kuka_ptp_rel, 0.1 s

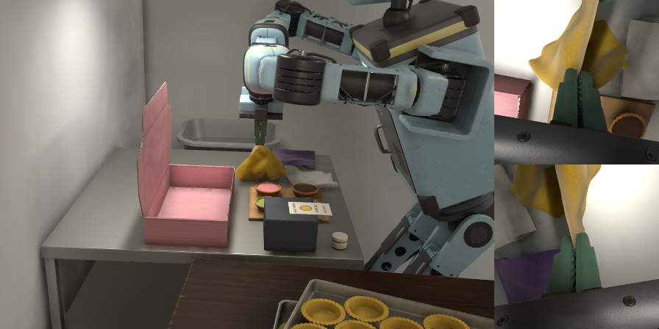R joints 131 29 -108 113 102 -64 -9, 430 -57 124, 1 19 -98, 100 -2 1, 2. L joints 122 25 -98 109 97 -73 -8, 431 27 123, 0 -19 -98, -100 2 0, 2. Torso joints 434. Base. Camera 460 1450 580, 0 -94 -35, -100 -1 3

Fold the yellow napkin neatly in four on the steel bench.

R: PTP_REL {A1 0.52, A2 0.30, A3 0.42, A4 -0.30, A5 0.96, A6 -0.66, A7 -0.68}
R: GRIP(0.0)
L: PTP_REL {A1 -0.03, A2 0.04, A3 1.18, A4 -0.29, A5 0.49, A6 -1.17, A7 -0.17}
L: GRIP(0.5)
